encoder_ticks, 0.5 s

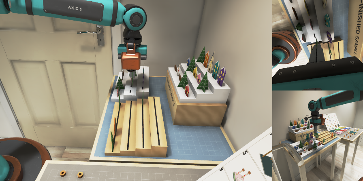R joints -36 8 93 -1 79 110, 612 396 138, 1 -1 -100, 96 27 1, 1. Camera 837 -242 475, -26 81 -53, 95 32 2
1640,2139,3104,2040,2944,3302,1

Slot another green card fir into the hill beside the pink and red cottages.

1626,2143,3142,2048,2907,3320,0
